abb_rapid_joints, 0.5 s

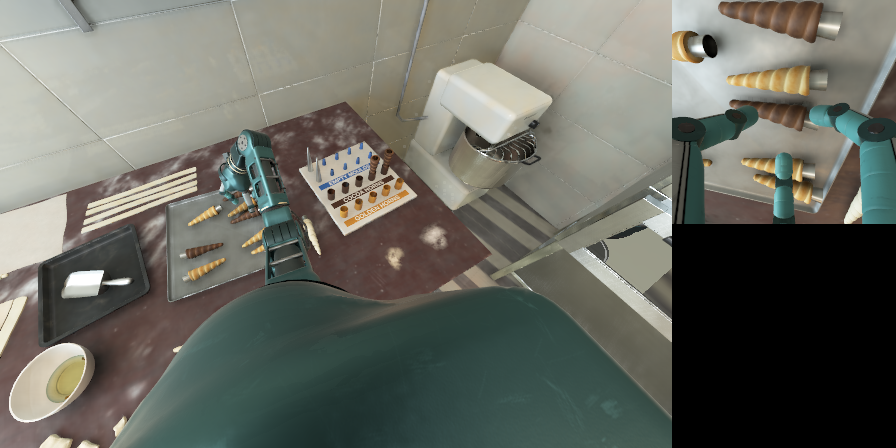R joints 8 44 70 44 -96 122, 622 21 859, 0 11 -99, -44 -89 -10, 56, tips 0 -36 152, 31 18 153, -31 18 152. Torso joints 594. Base. Camera 89 -31 1472, 44 -24 -86, -48 -88 0
MoveAbsJ [7.7,43.9,70.1,44.0,-95.9,121.8], vmax, fine, tool0;
g_MoveTo 55.6;
Set_thumb [0.0,-36.1,152.0];
Set_index [31.4,18.1,152.5];
Set_middle [-31.1,18.0,152.3];
Set_torso [593.7];
Set_base [0.0,0.0,0.0];

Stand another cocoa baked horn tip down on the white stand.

MoveAbsJ [7.8,42.4,70.1,45.4,-93.5,121.9], vmax, fine, tool0;
g_MoveTo 55.5;
Set_thumb [0.0,-36.2,152.0];
Set_index [31.8,18.6,152.5];
Set_middle [-31.1,17.8,152.3];
Set_base [-0.1,0.0,0.0];
